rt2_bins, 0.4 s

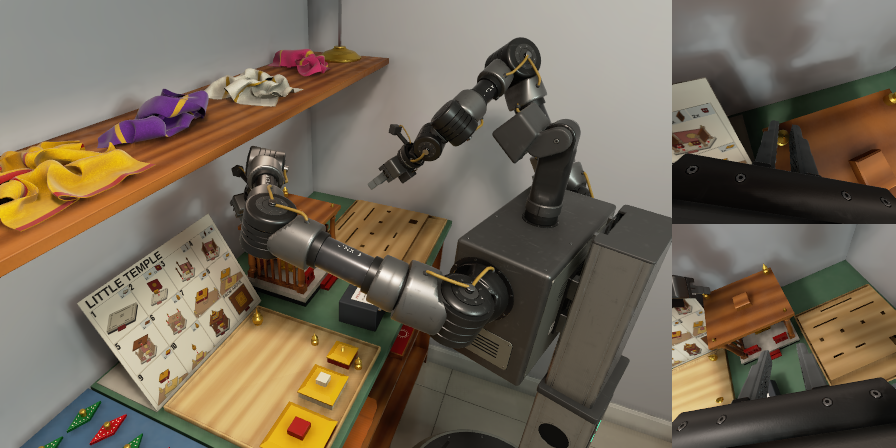R 505 -47 349, 70 8 -71, 11 -99 0, 34. L 766 216 245, 63 -13 -77, -20 -98 0, 16. Base. Camera -200 847 884, 60 -62 -51, -72 -69 0

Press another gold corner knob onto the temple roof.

0 128 128 128 128 128 128 176 128 128 123 128 128 128 184 128 128 128
